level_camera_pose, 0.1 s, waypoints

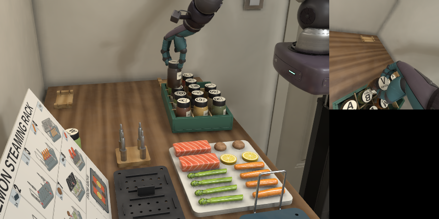R 33 352 1103, -1 100 0, -68 0 73, 34, tips 15 21 124, 23 70 125, 6 71 125, -10 42 56, -22 42 51. Base. Camera 1408, 0 43 90, 100 -1 0
R508588526499600500432500573034t500500500i500500500m500500500r500500500l500500500 B500500500

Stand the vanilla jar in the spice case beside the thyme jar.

R526588542500600500429500571019t501516497i499492498m500493498r500499501
